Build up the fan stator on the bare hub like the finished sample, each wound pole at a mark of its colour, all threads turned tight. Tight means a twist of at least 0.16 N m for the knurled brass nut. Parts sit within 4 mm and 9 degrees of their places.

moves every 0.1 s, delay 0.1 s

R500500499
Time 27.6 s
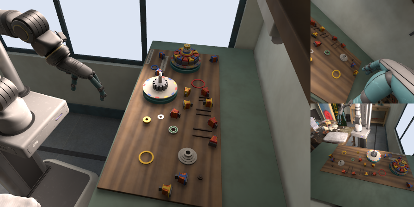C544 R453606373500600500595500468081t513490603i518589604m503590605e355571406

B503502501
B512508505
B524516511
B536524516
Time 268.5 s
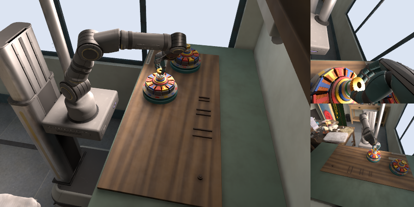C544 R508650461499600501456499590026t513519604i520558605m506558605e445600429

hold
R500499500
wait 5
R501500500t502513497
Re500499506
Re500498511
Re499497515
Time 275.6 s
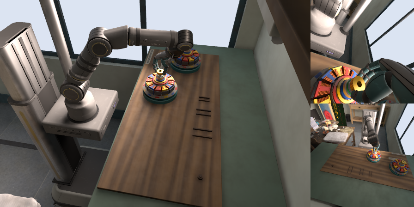C544 R508651461500600499434500576026t512520604i521559605m505558605e450602438

R500499498501578500500
R500499498501578500500
R499499498501578499500
R499499498500577499500
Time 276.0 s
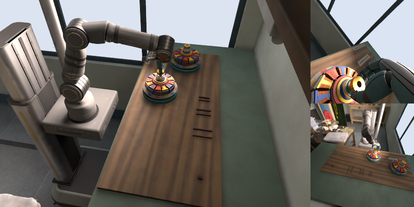C544 R508651461500600499513501599026t512520604i521559605m505558605e431593439

R499499499500577499500
R499499499500575500500
R499499499500574499500e460504525
R499499500500573499500
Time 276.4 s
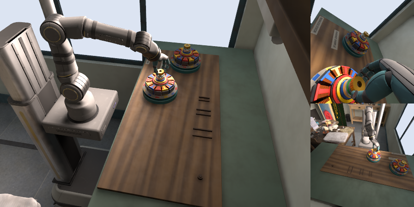C544 R507651460499600499582501557026t512520604i521559605m505558605e411592442

R500499500500573499500
R500499500499574499500
R500499500499575499500e515508541
R501499500499575499500e529508539
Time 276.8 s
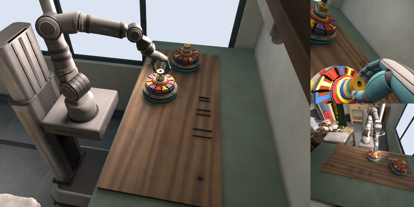C544 R507651461499600501598501481026t512521604i521559605m505558605e404593453

R501498500499575499500t503512497e539513543
R501497500499575499500
R501498500499576500500t503511497m500494498
R501499500500576500500t501506499i499497499m500497499
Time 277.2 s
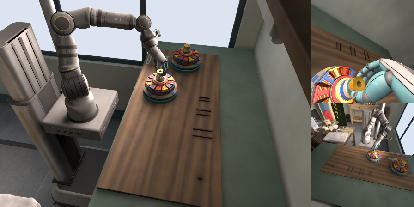C544 R507651461500600500553500415026t512520604i521559605m505558605e414597467

R502500500500576501500t500501500i500501500m500501500
R501501500501561501500t500499500
R501500500500539501500t500499500i500502500m500502500
R500500500t501498500i500503500m500502500
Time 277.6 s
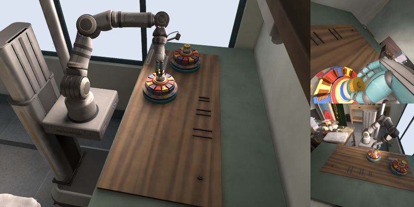C544 R508651461500600499475499403028t511519604i521560605m505560605e433610482

Rt501497500i500504500m500503500
R500499499501487500500e488491496
R500499499501463500500i500501500m500502500
R500498498501441500500
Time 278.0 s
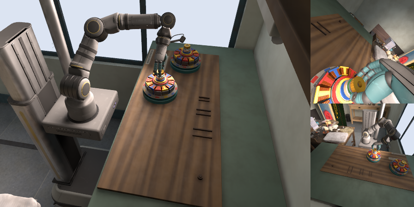C544 R508651461500600499462499408034t512516604i521564605m505563605e437612482

R499498499500429500500i499500500e439457460
R500499499500426500500m501500500
R501501500500425500500e448467443
R501503500500426501500
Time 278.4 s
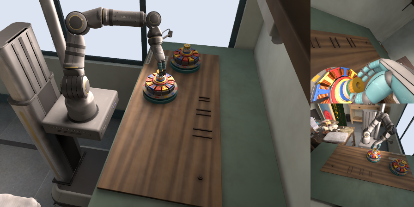C544 R507650461500600500528500404036t512515604i520564605m505564605e420600473

R501503501500425500500
R500502501500425500500
R501500499500425499500
R501499498500427499500
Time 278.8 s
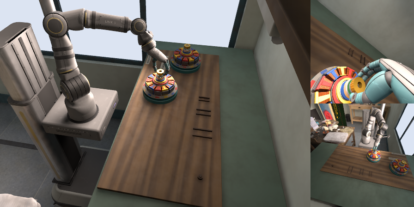C544 R507651461499600501589501455036t512515604i520564605m506564605e407594457

R502499497500427499500
R502500497500427499500
R502500498500426499500
R502499499501424499500
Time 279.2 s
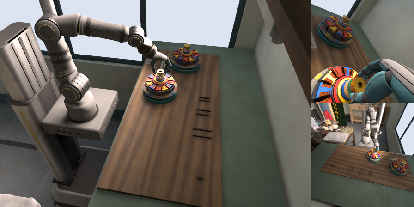C544 R507651461498600500594502533036t512515604i520564605m506564605e407592444

R502498499501423499500
R502498499501423499500
R501499499501423499500
R501500499501423499500
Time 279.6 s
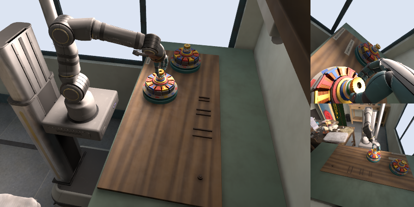C544 R508651461499600499540501592036t512515604i520564605m506564605e424592440

R501500498501423500500
R500500498501423501500t501504500i500496500m500495500
R500500498501424501500t501505500i500495500
R500500499501433501500i500495500m500494500
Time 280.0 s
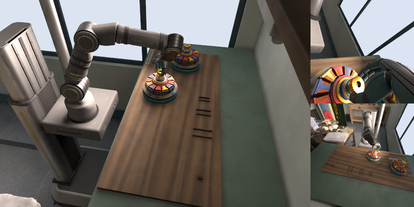C544 R508651461501600499458501591034t512516604i520563605m506563605e444598439

R500500499500454501500t500504500i500495500m500499500
Rt500501500i500498500m500498499
R500499498500492500500t500506499i499496499m500496498
Rt501511497i499494498m500494497
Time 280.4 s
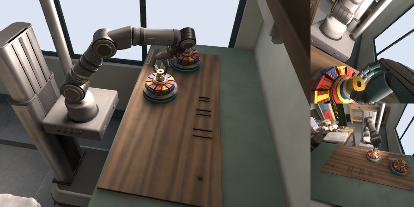C544 R508651461500600500414500551028t513519605i520561606m506559606e455605441

Rt501513497i499493498m500493498
R500499498500502500500i500492498m499493498
R500499498500519500500
R500500498500542500500
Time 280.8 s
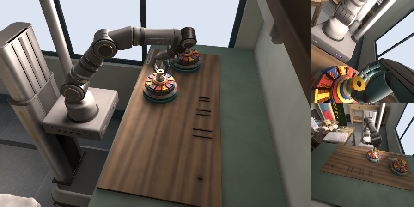C544 R508651461500600500413500549026t513521604i520560605m505559605e455605441

R500499498500563499500m500493498
R500499498500574500500
R500499498500578500500
R500499498500578500500
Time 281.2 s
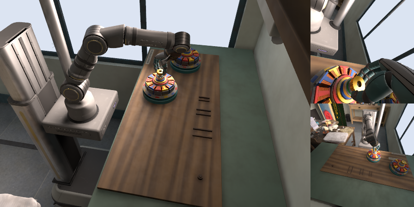C544 R508651461500600499449501586026t512521604i521560605m505558605e446599438

R499499498500578500500
R499499498501578499500
R499499498501577499500t503513497i498493499
R499499498501577499500
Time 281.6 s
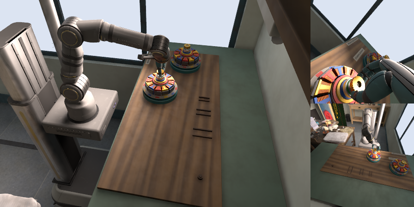C544 R508651461499600499531501595026t512521604i521559605m505558605e426592439

R499499499500576500500
R499499499500575499500e458504525
R499499500500574499500
R500499500500573498500e483508545
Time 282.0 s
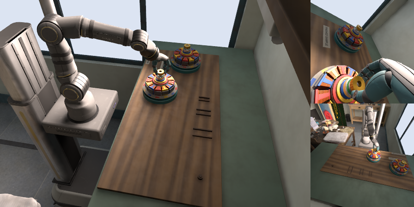C544 R507651460498600500591502541026t512521604i520560605m505558605e408592443

R500500501499573499500
R501500500499575499500
R501499500499576499500e527511546
R501498500499577499500
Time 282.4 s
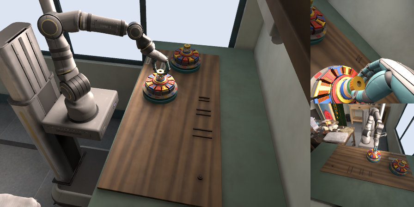C544 R507651461499600500593501464026t512521604i520560605m505558605e405594457

R501498500499578499500e546525556
R501499500500578500500t503512497m500494498
R501500500500577500500t501506499i500497499m500497499
R502501500500577501500t500501500i500501500m500501500
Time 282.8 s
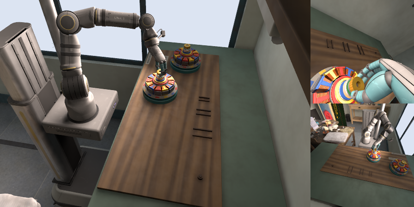C544 R507651461501600500535500406026t512520605i520559605m505558605e417600473

R502501500500562501500t500499500
R501501500500540502500t501499500i500502500m500502500
Rt501498500i500503500m500502500
Rt501497500i500504500m500503500
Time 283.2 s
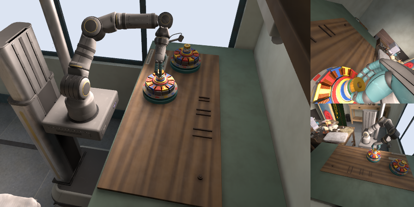C544 R508651461500600499465500406030t511518605i520561605m505560606e436612483

R500499499501487500500m500503500
R501499499501463500500t501497500i500501500e465478491
R500498498501441500500t501499500
R499498499500429500500
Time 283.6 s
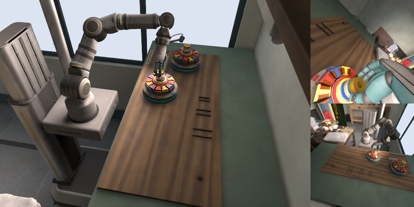C544 R508651461500600500471500404036t512515605i520564605m505564606e435611483

R500499499499425500500
R500501500499425500500
R501503500500426500500
R501504501500425501500
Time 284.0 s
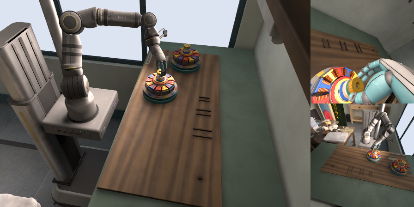C544 R507650461500600500547500412036t513515605i520564605m505564606e415599470

R501503501500425500500
R501501500500426500500
R501499499501427499500
R501499498500427499500
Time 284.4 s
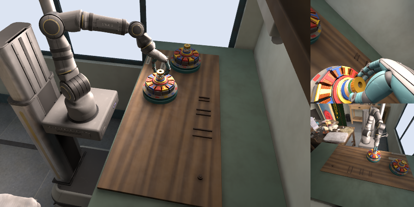C544 R507651461499600500597501475036t513515605i520564605m505564606e405594454

R502499497500427499500
R502499497500426499500
R502499498501424499500
R502499499501423499500
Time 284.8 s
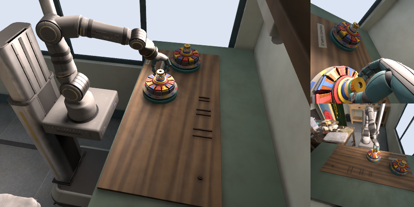C544 R507651461498600499586502551036t513515605i520564605m505564606e410592442

R502499499501423499500
R502499499501423499500
R501500499501423500500
R500500499501423500500
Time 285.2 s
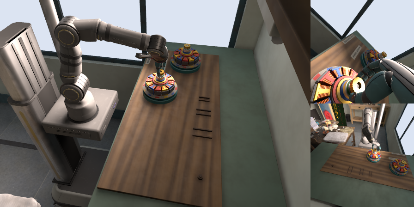C544 R508651461500600499520501598036t513515605i520564605m505564606e429593439

R500500499501423501500t500505500i500495500m500495500
R500500499501424501500t500506500m500494500
R500500499501433501500i500495500m500494500
R500500499501454500500t500500499m500494500
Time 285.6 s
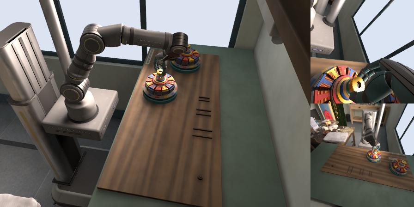C544 R508651461500600499440501580030t513518605i520561605m505560606e448601439

R500499499500476500500t500504499m500498499
R500499498t500509498i499495499m500497498
Rt501514497i499493498m500495497
Ri499492498
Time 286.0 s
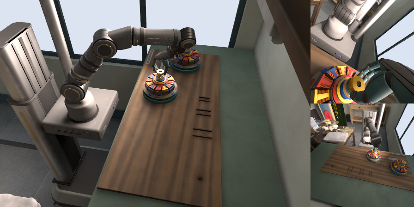C544 R508651461500600500413500550027t513520604i520560606m505558605e455605441

R500499498500502500500m500494498
R500499498500520500500
R500499498500542500500
R500499498500563500500
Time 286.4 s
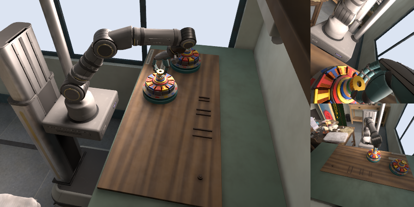C544 R508651461500600500415500552026t513521604i520560605m505558605e455605441

R500499498500573500500
R499499498500577500500
R499499498500578500500
R499499498501579499500
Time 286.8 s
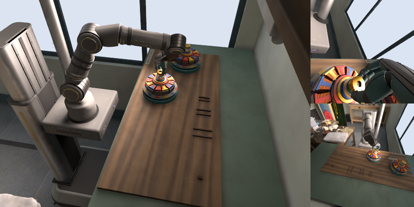C544 R508651461500600499468501595026t512521604i520560605m505558605e442597438

R499499498501579499500
R499499498501579499500
R499499499501578500500
R499499499501577499500
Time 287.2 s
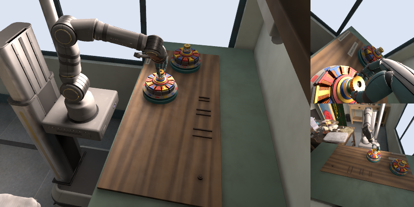C544 R508651461500600499549501587026t511520604i520559605m505558605e421592440

R499498499501576499500e457504525
R499498500500575498500t504512497
R500499500500574498500e483508545
R500499500499575498500
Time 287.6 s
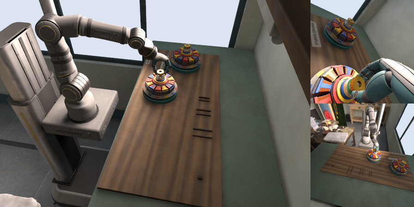C544 R507651460498600500597502523026t512521604i520560605m505558605e406592446

R500499500500576498500
R501499500500577499500e526510545
R501498500500578498500
R501498500499578498500
